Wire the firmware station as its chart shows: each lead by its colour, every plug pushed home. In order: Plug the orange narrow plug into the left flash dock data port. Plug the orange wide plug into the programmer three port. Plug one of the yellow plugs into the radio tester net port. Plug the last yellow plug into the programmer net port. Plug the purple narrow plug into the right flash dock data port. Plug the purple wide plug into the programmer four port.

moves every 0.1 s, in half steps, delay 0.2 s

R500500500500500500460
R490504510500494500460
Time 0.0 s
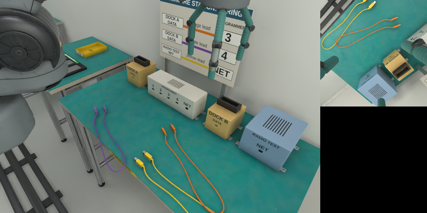C540 R532563367499600500430499571128e480472345

R474510527498486500460
R457516550495474497460
R441522568491458496460
R434530574488448498460
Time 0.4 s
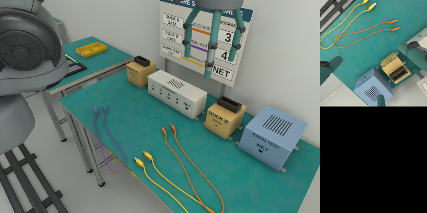C540 R529565370500600499425500566113e479471347

R434536574488442500460
R440538565488446500460
R450540555490456500460
R463540539494470501460
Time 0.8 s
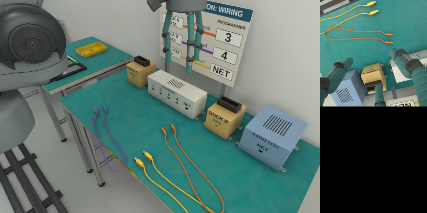C540 R515571386503600492405506532077e472470358

R477538524496482501460
R490526510498490502464
hold
R500502500
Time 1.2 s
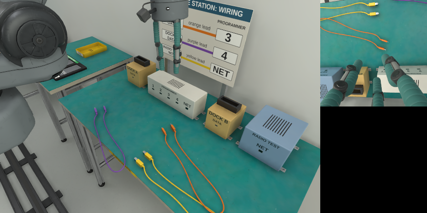C540 R508580393506599487401507512041e470473367

hold
hold
R500502500
R500510500e500510498
R500522498e500524498
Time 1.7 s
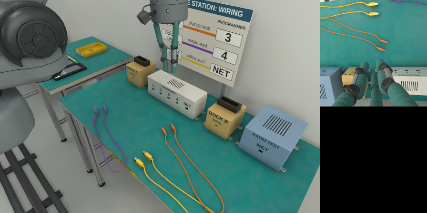C540 R508580393505599487401507511019e470473368

R500534498e498534498
R500542500e500540500
R500550502e502544502
R500552500e504546503
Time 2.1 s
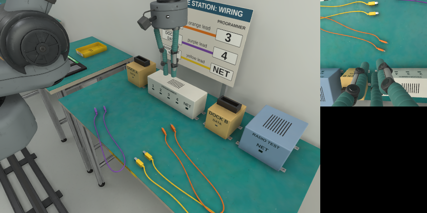C540 R508585393505599487401507511019e470477368

R500546500e502544500
R500542500e500540500
R500538500e498538500
R500540500e498540500
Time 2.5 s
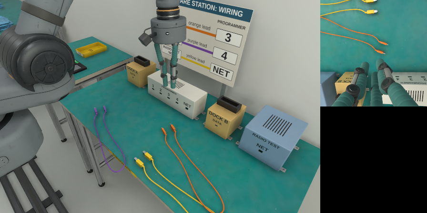C540 R508595393505599487401507511019e471487368

R500542500e498542498
R500544500e500544498
R500542500e500542500
R500540500e498540500
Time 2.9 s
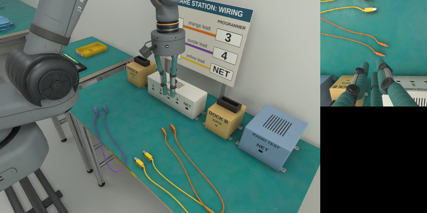C540 R508604393505599487401507511019e471496368

R500540502e498540500
R500540500e500542498
R500544500e500542500
R500542500e500540500
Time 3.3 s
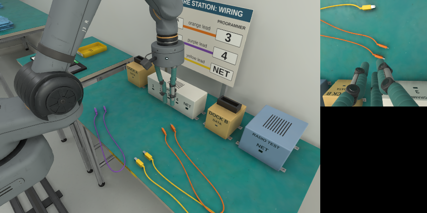C540 R508613393505599487401507511019e471505368

R500538500e500538500
R502536500e498538498
R500540500e498540498
R500538500e498540498
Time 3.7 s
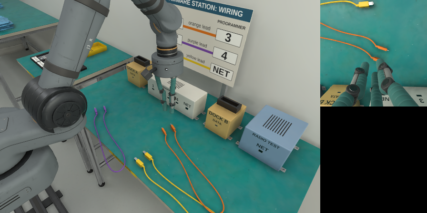C540 R508622393505599487401507511019e471514368

R500530500e495536497
R500518500e495526497
hold
R500502500
